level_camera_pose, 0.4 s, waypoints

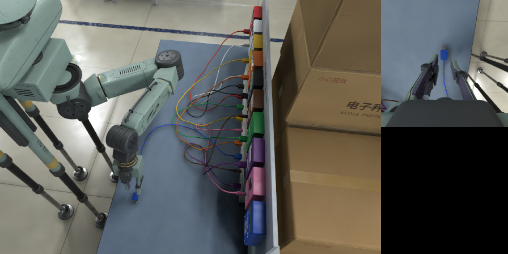R -197 912 376, -2 99 -17, -99 0 11, 28. Base. Camera 975, 0 82 57, 100 0 0
R451728344498599483401500511028 B500500500

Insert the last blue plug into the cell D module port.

R451739344498598482401500513028
